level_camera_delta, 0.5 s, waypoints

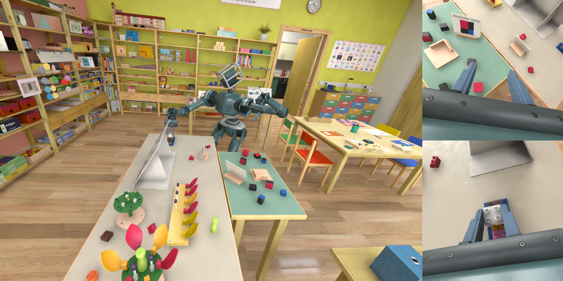R -284 612 1330, 6 71 -71, -100 0 -8, 30. L 324 392 1237, -52 67 -54, -71 1 70, 56. Base. Camera 695, 4 44 90, 100 -9 0

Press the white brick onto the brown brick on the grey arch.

R499508477500500500470 L500500500 B500500500
